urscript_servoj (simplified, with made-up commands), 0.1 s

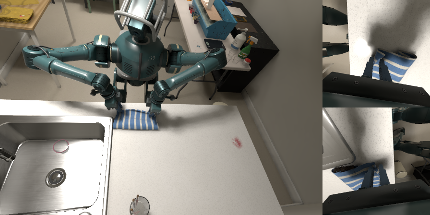R joints 116 49 -102 123 -66 68 -19, 362 -100 19, 1 35 -94, -100 2 0, 16. L joints 134 25 -123 111 -52 63 -24, 385 66 20, -1 -11 -99, 100 -2 0, 17. Torso joints 266. Base. Camera 849 -53 757, -55 20 -81, 8 98 19
right: servoj([2.0165, 0.8635, -1.7784, 2.1491, -1.1478, 1.1864, -0.3289])
right: rq_move(217)
left: servoj([2.3426, 0.4401, -2.1402, 1.9440, -0.9051, 1.1071, -0.4236])
left: rq_move(216)
set_torso([0.266])
set_base([0.000, 0.000, 0.0000])

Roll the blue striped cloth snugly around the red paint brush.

right: servoj([2.0173, 0.8633, -1.7776, 2.1480, -1.1472, 1.1881, -0.3295])
right: rq_move(216)
left: servoj([2.3426, 0.4395, -2.1405, 1.9442, -0.9057, 1.1062, -0.4230])
